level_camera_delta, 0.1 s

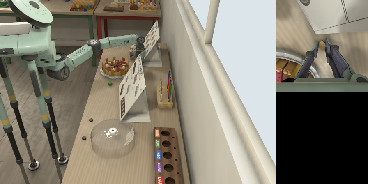R 32 1024 1866, 0 100 0, 88 0 -48, 20. Base. Camera 1045, 1 57 82, 100 -2 0

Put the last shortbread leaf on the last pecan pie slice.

R499479499500500500498 B500500500
